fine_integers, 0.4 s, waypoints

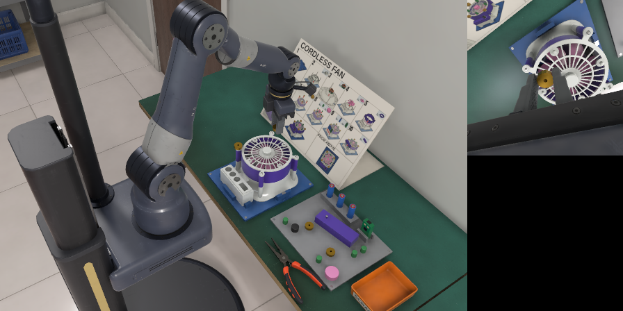R 473 53 169, 0 0 -100, -27 -96 0, 24. Base. Camera -215 -755 1128, 38 58 -72, 84 -55 1
47348,5293,16941,31111,-4203,-58,2356,0,0,0

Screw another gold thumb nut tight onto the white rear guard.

48398,8952,16780,31451,-1067,-83,21,8,-13,0
